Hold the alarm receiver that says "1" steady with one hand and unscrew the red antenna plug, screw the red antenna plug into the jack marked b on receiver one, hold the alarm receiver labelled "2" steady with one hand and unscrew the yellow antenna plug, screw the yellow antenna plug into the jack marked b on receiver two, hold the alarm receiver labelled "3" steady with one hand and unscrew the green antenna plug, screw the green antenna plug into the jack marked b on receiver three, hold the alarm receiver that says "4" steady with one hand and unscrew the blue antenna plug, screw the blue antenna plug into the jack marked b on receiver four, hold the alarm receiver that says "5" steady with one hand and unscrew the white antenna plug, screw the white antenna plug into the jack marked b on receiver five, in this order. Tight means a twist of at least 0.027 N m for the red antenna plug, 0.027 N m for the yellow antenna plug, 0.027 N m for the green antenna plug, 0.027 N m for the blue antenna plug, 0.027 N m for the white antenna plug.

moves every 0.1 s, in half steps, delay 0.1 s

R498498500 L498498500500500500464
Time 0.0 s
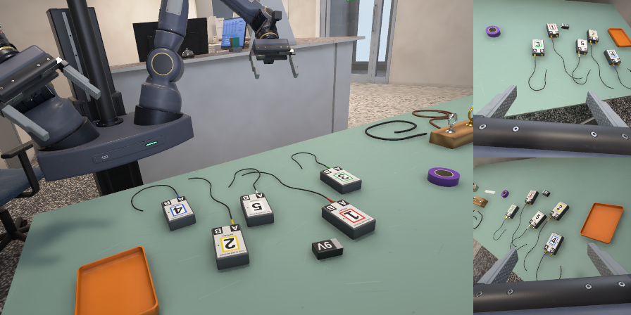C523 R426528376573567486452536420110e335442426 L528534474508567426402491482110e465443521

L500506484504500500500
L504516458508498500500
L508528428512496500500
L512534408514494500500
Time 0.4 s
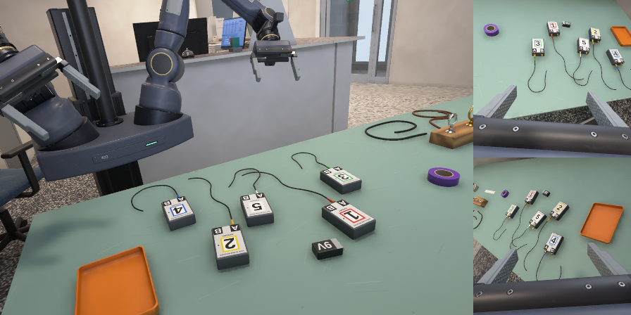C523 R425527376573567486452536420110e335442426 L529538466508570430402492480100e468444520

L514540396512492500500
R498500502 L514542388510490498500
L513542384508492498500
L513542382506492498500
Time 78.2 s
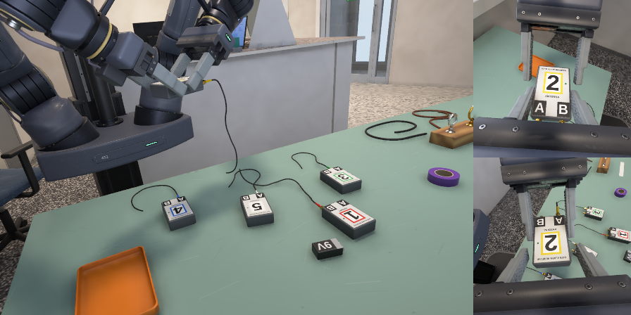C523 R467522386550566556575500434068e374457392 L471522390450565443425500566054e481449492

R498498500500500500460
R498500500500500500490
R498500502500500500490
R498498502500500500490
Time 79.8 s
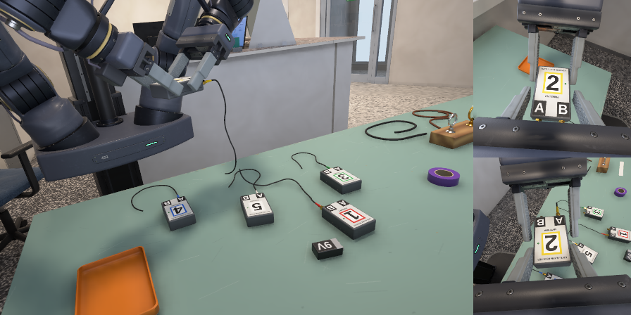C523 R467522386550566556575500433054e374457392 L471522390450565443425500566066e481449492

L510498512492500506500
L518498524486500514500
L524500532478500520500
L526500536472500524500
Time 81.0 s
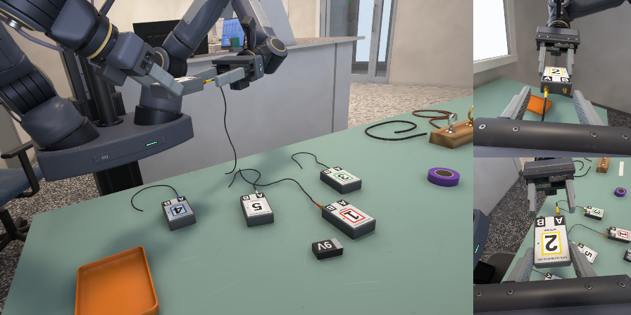C523 R467522386550566556575500433054e374457392 L482522399434505425425500566058e502466496

L502500496496500504463
L500498500
hold
hold
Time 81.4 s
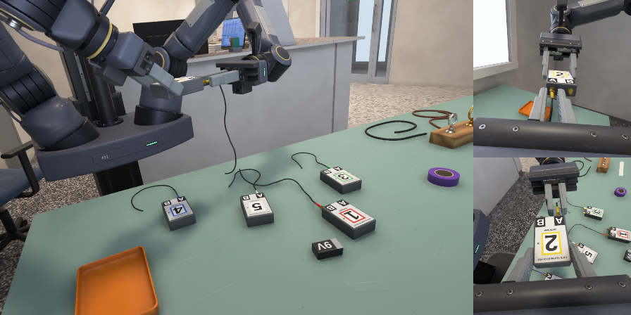C523 R467522386550566556575500433054e374457392 L483522398434501425425500566014e503467496

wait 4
L494498500
hold
hold
hold
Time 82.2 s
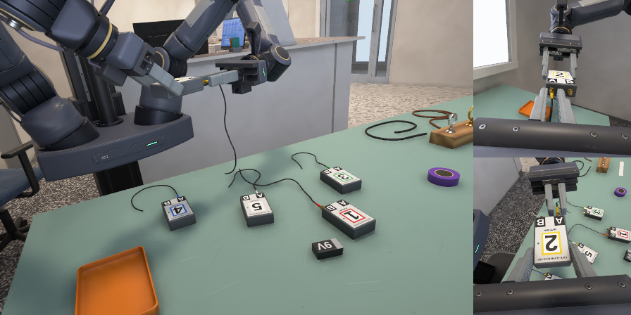C523 R467522386550566556575500433054e374457392 L483522398434501425425500566014e503467496

L496500500466500464500
L494500498434500426500
L496500498422500410500
L494498498420502406500
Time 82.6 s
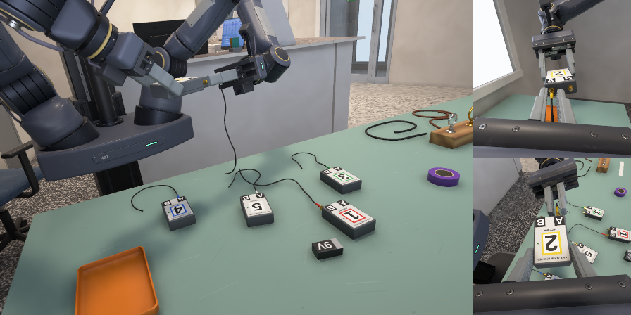C523 R467522386550566556575500433054e374457392 L482522397434500425433544560014e505468497

L494498498420502406500
L494498496420500408500
L494498498418500408500
L496498498422502412500
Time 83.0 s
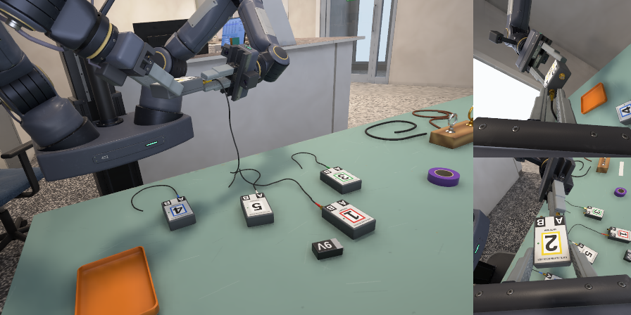C523 R467522386550566556575500433054e374457392 L482522397434501425484598515014e507471499

L496498498430502420500
L496498498442500434486
L496498500466500460500
L496498500488500486500
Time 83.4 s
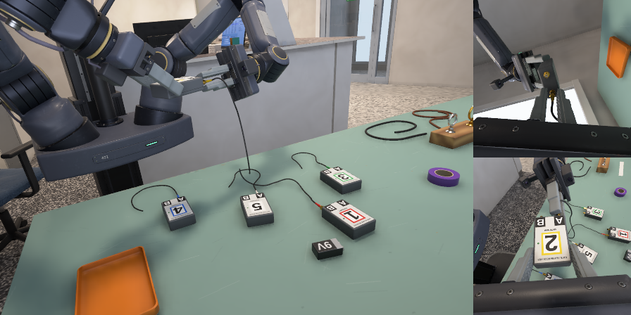C523 R467522386550566556575500433054e374457392 L481522396434501425535588469014e509474501

hold
hold
hold
hold
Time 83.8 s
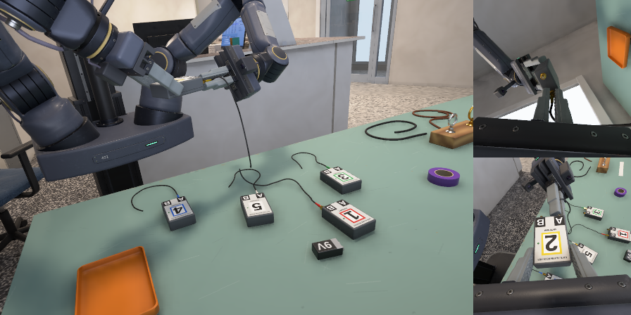C523 R467522386550566556575500433054e374457392 L481522396434501425538587467007e509474501

hold
hold
L498498502532500536500
L498498502562500572500
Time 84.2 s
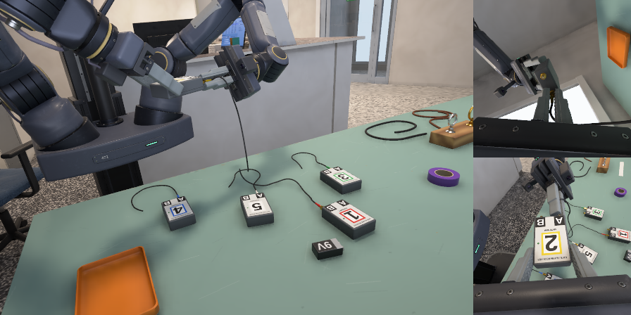C523 R467522386550566556575500433054e374457392 L481522396434501425536588469007e508473501

L496498500576500586500
L496498500576498586500
L498498502578498588500
L498498502578500590500
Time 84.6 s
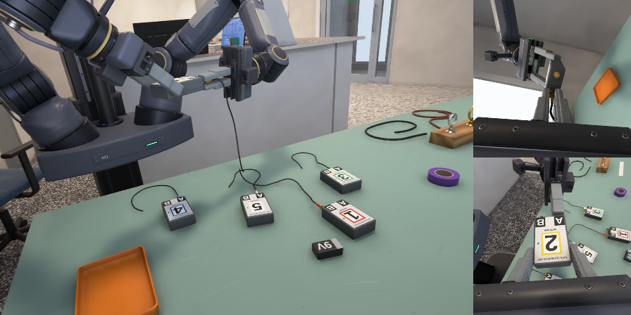C523 R467522386550566556575500434054e374457391 L481522396434501425475594523007e506470498

L498500500576500588500
L498500500578500588500
L498498502578500586500
L498498502578498588500
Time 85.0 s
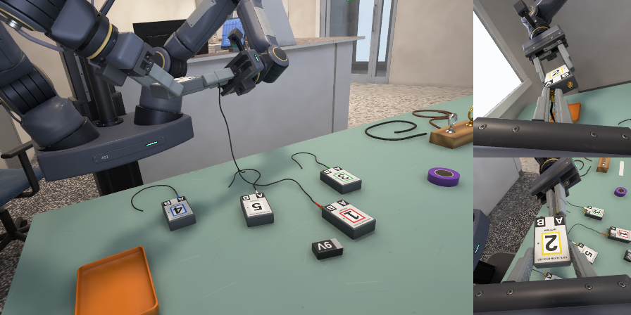C523 R467522386550566556575501433054e374457392 L481522396433501426430535563007e504468495

L496498502578498588500
L498500502578500588500
L498500502578500588500
L498498502578500588500
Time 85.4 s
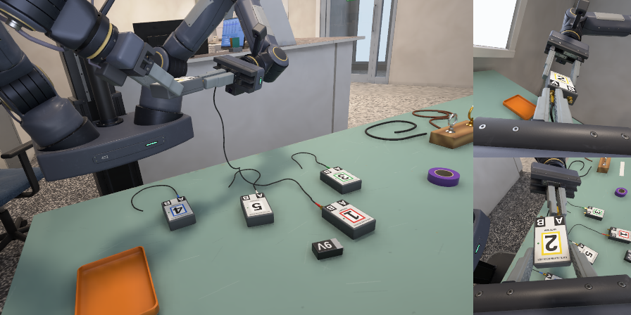C523 R467522386550566556575501434054e374457392 L481522396433501425435451558007e502466492

L498498502578500588500
L498498502580500590500
L498498502580500588500
L498498502576500584500
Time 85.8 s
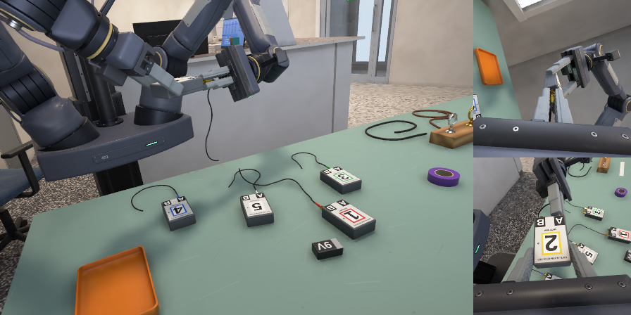C523 R467522386550566557575501434054e374457392 L481522396433501425485402513007e500464490

L498498504570498578500
L498498504558498564500
L498498502534500540500
hold
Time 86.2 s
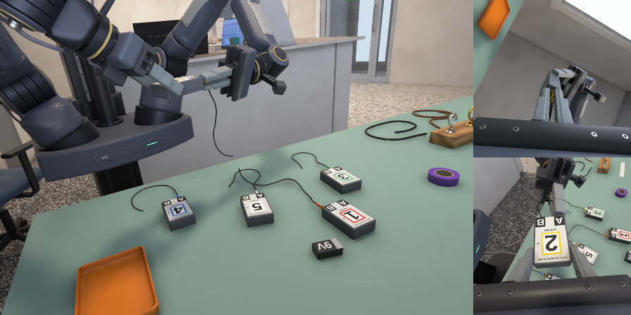C523 R467522387550566557575500434054e374457391 L481522396434501425535412468007e499463489

hold
hold
hold
L498498502500500500510
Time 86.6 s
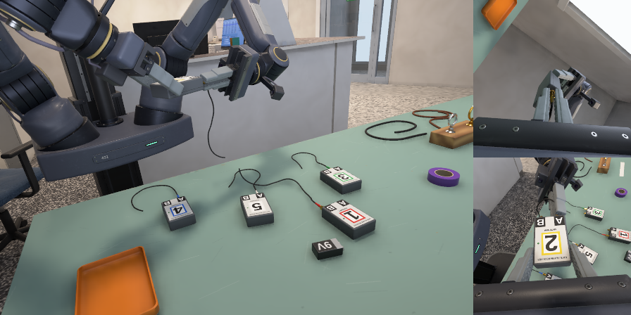C523 R467522386550566557575500434054e374457391 L481522396434501425537413466007e499463489

L498498502500500500507
hold
hold
hold
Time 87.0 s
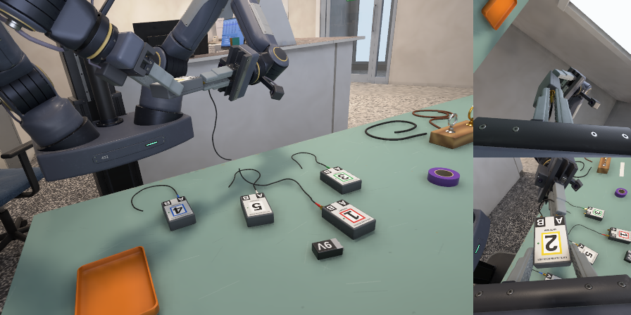C523 R467522386550566556575500433054e374457392 L481522396434501425537413466014e499463489

R498498502
L500500502490500488500
L498500502460500454500
L498498502434500424500
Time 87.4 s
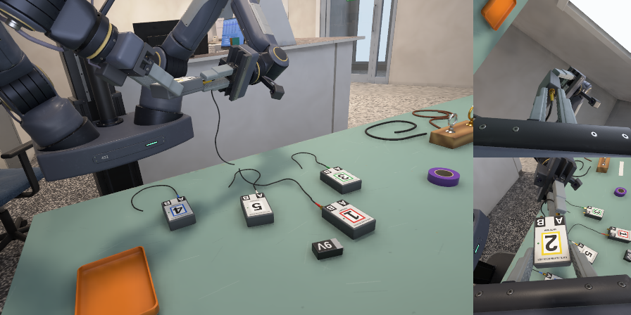C523 R467522386550566556575500433054e374457392 L481522396434501425531409472014e499464490

L498498502422502410500
L498498502420502408500
L498498500420502410500
L498500500418500408500
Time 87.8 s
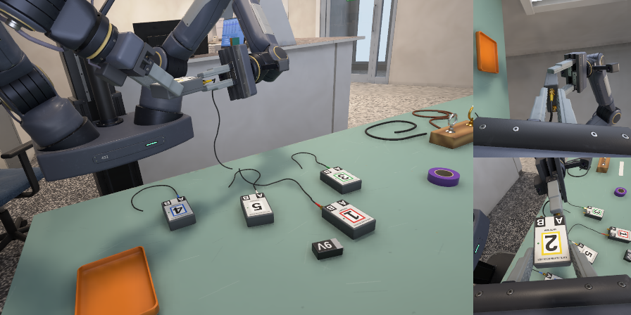C523 R467522386550566556575500433054e374457392 L481522396433501425469409526014e501465491

L498500500418500406500
L496498502418502406500
L498498502420502408500
L498498500420502410500
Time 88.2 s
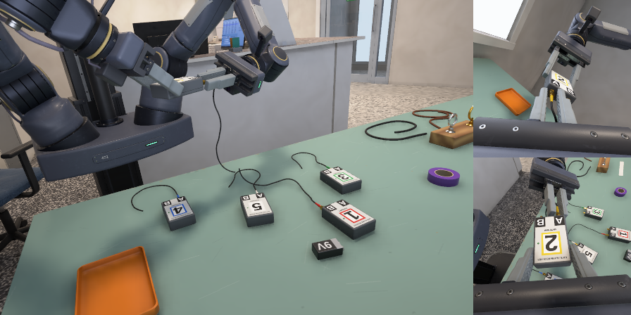C523 R467522386550566556575500433054e374457392 L481522396433501425427476564014e502466494

L498498500420502410500
L498500502418500408500e516516516
L498500502418500408500
L498498502418502406500
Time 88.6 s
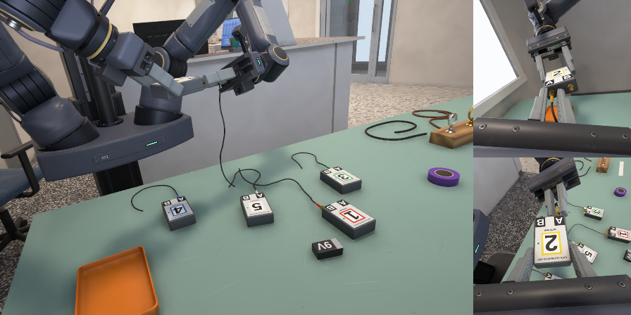C523 R467522386550566556575500433054e374457392 L481522396434501425440560553014e505469497

L498498500420502408500
L498498500418500406500
L498498502420500408500
L496498502420502408500
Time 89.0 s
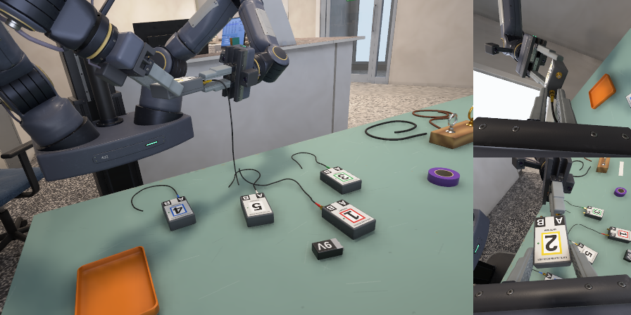C523 R467522386550566556575500433054e374457391 L481522396434501425498600502014e507472500

L496498500418502408500
L498498500418502406500
L498500502418500408500
L498498502422500412500
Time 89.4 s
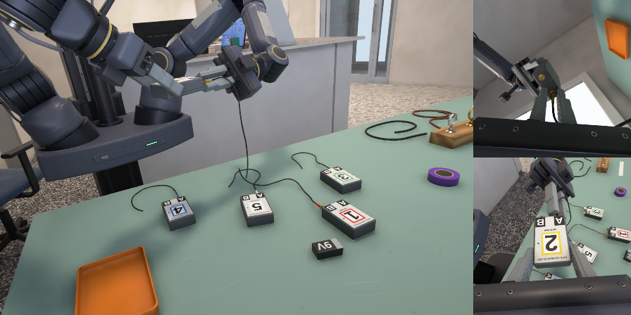C523 R467522386550566556575500433054e374457391 L481522396433501425558564449014e511476503

L498498502434500424500
L498498500446500438486
L498500500472500466500
L498500502490500488500
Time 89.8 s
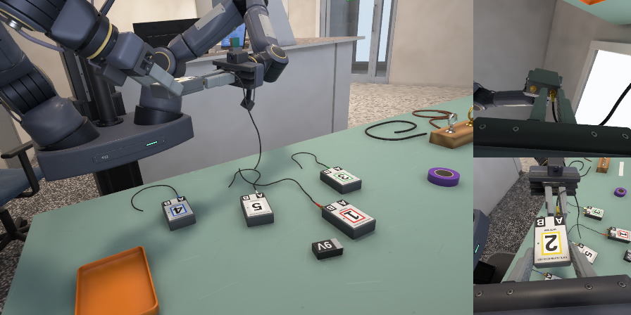C523 R467522386550566556575500433054e374457391 L481522396434501425575503434014e513480506

hold
hold
hold
hold
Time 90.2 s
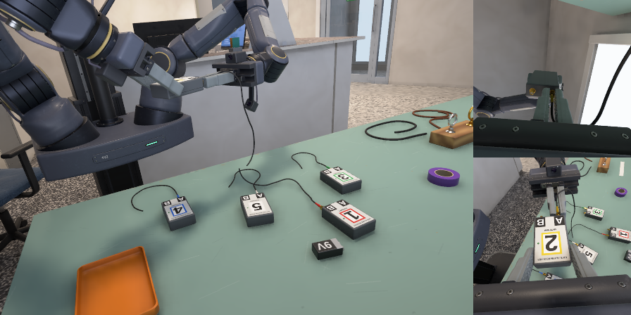C523 R467522386550566556575500434054e374457391 L481522396434501425575500434007e513480506

hold
hold
L496498500532500538500
L496498500566500574500
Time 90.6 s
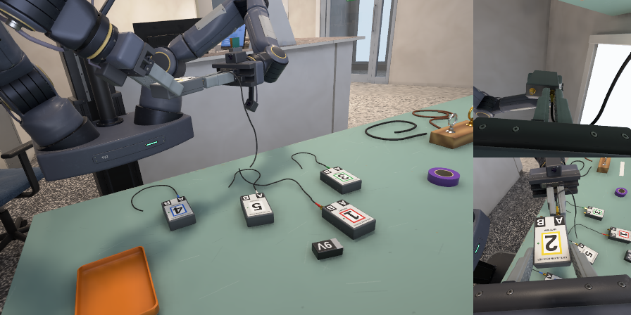C523 R467522386550566556575501434054e374457391 L481522396434501425575504434007e512479506

L496498500578500588500
L498498502580500592500
L498498502580500592500
L498498502582500592500
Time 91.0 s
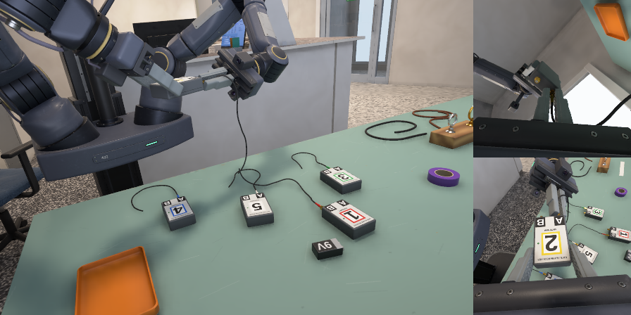C523 R467522386550566556575500434054e374457391 L481522396434501425546579460007e509474502

L496498500580500592500
L496498500580500592500
L498498502582500592500
L498498502580500590500
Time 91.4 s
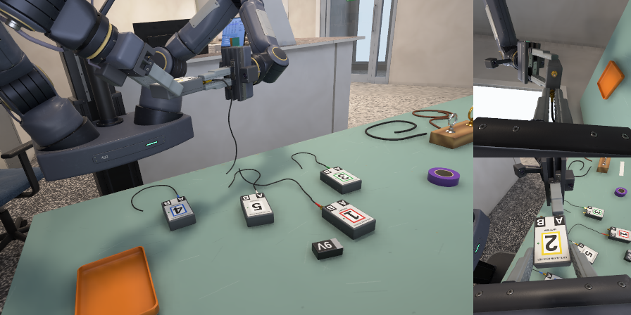C523 R467522386550566556575500434054e374457391 L481522396433501425483597516007e506470498

L498498502582498592500
L498498500582498592500
L498498500582500592500
L498498502582500594500
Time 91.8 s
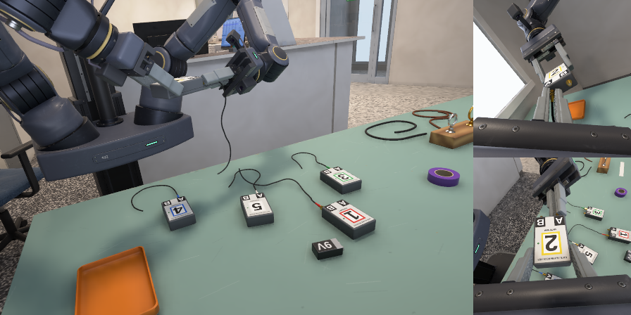C523 R467522386550566556575500434054e374457391 L481522396434501425433542560007e504468495

L498498502580498592500
L498498502582498592500
L498498502580500590500
L498498502582500592500
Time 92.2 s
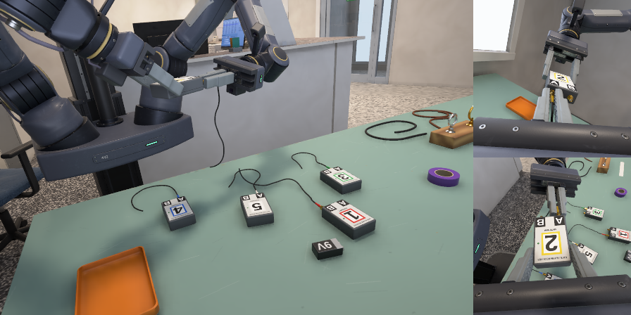C523 R467522386550566557575500434054e374457391 L481522396433501425432457560007e502466493

L498500502582498594500
L498498502580498592500
L498498502582500592500
L498498502580500592500
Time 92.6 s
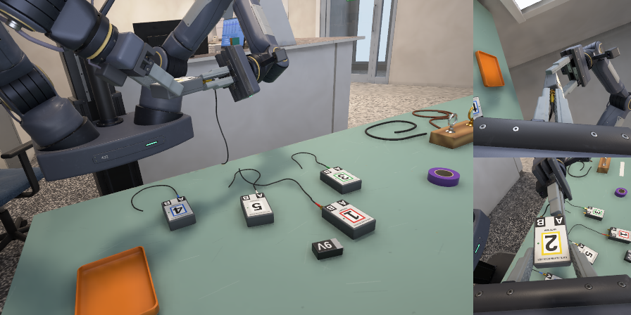C523 R467522386550566557575500434054e374457391 L481522396434501425483403514007e500464490

L498498504572500580500
L498498504558500566500
L500498502534500538500
L498500502512500514500
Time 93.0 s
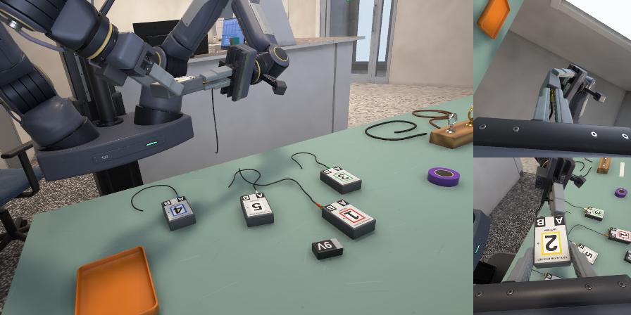C523 R467522386550566557575500434054e374457391 L481522396434501425535412468007e499464489

hold
hold
hold
L500498502500500498510
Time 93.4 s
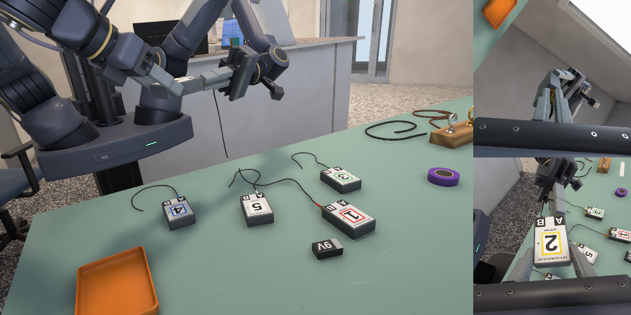C523 R467522386550566557575500434054e374457391 L481522396434501425537414466007e499464489

L500498502500500498507
L498498502500500500500
hold
hold
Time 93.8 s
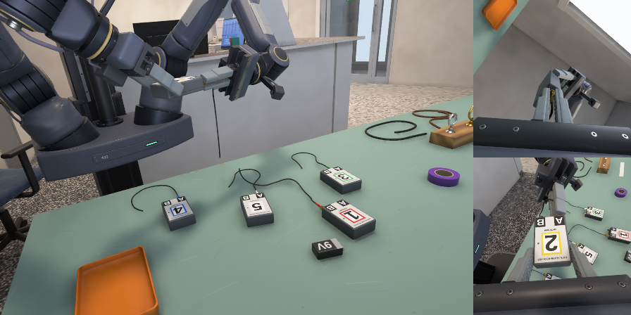C523 R467522386550566556575500433054e374457391 L481522396434501425537414466014e499463489

hold
L498498502490500488500
L498498502460500454500
L498498502434500424500
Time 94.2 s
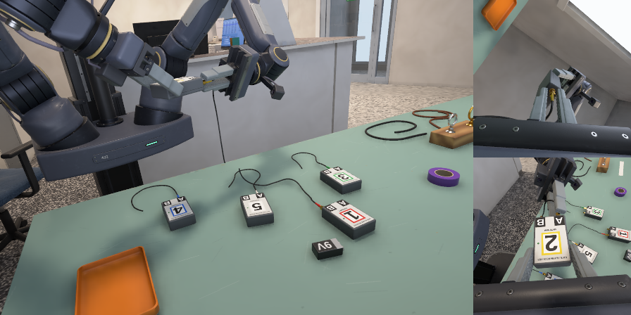C523 R467522386550566556575500433054e374457392 L481522396434501425531409471014e499464490

L498498500420502410500
L498500500418502408500
L498500500418500406500
L498498502420500408500
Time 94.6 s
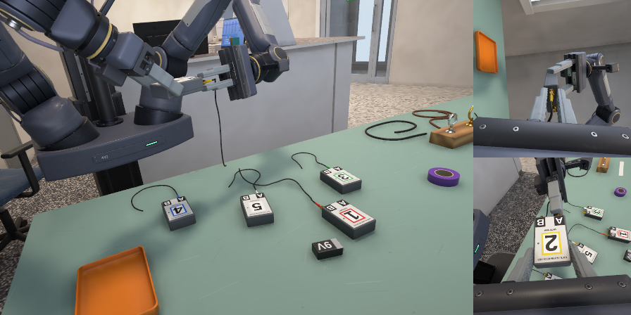C523 R467522386550566556575500433054e374457392 L481522396433501425469409527014e501465491

L498498502418502406500
L498498502420502408500
L498498500420500408500
L498498502420500410500
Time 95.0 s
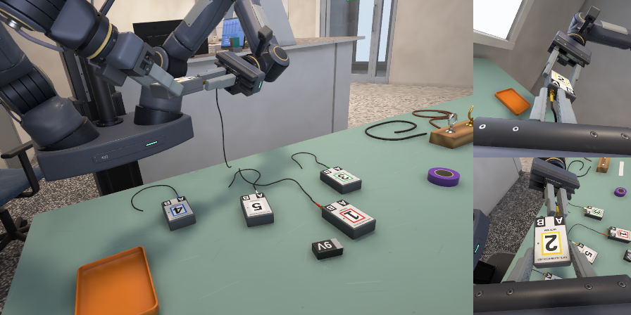C523 R467522386550566556575500433054e374457392 L481522396434501425427475564014e502466494

L496500502418502406500
L498500500418502408500
L498498500418502408500
L498498502418502408500
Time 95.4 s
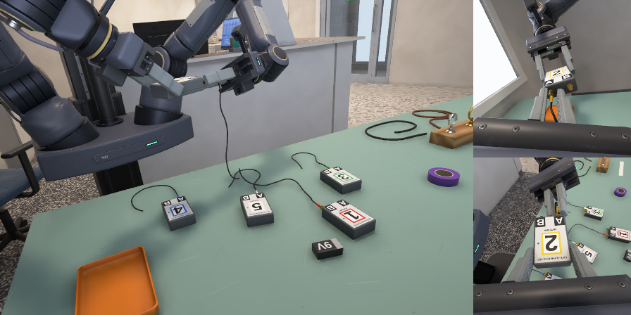C523 R467522386550566556575500433054e374457392 L481522396434501425441561553014e505469496

L498498502420500408500
L498498500418500408500
L496498500418502408500
L498498500420500406500
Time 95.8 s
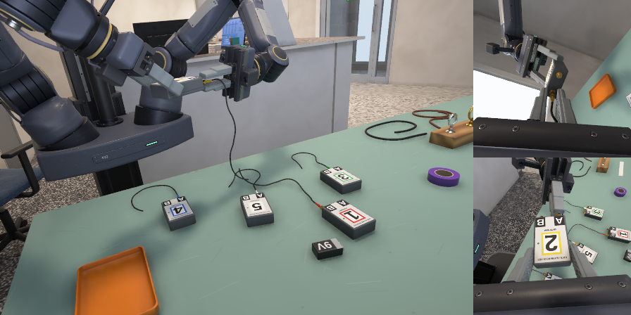C523 R467522386550566556575500433054e374457392 L481522396433500425498600502014e507471499

L498498502418500406500
L498498502420502408500e516526520
L498500502418502406500
L498500502422500412500
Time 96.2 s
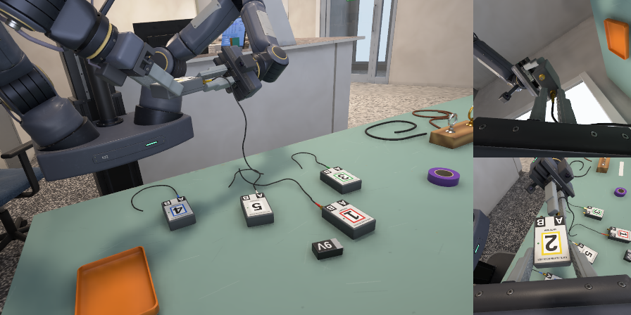C523 R467522386550566556575500433054e374457392 L481522396433501425558564449014e510476504

L496498500432500422500
L498498500446500438486
L498498500470500466500
hold
